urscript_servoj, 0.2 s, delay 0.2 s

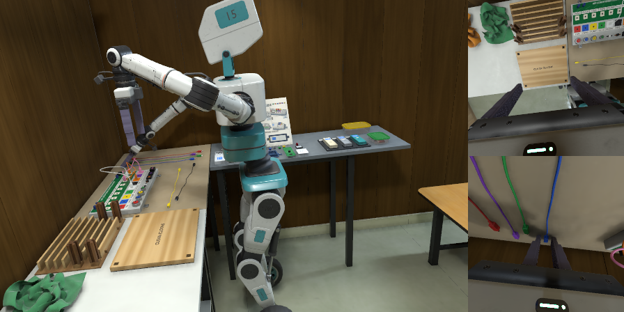R joints 81 38 -121 51 73 -16 -135, 735 -411 817, 71 -5 -71, 7 100 0, 27. L joints 137 62 -109 92 -67 113 -149, 408 379 1190, 0 0 -100, 0 -100 0, 128. Torso joints 382. Base. Camera 100 1493 1481, -1 -94 -34, -99 5 -10
servoj([1.4097, 0.6715, -2.1121, 0.8959, 1.2700, -0.2767, -2.3641]) # right
rq_move(202) # right
servoj([2.3982, 1.0734, -1.8937, 1.5973, -1.1665, 1.9698, -2.5978]) # left
rq_move(0) # left
set_torso([0.382])
set_base([0.000, 0.000, 0.0000])

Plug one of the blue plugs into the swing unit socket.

servoj([1.4041, 0.6660, -2.1126, 0.8842, 1.2887, -0.2743, -2.3820]) # right
rq_move(242) # right
servoj([2.3964, 1.0702, -1.8941, 1.5937, -1.1664, 1.9692, -2.5986]) # left
set_base([0.000, 0.000, 0.0001])
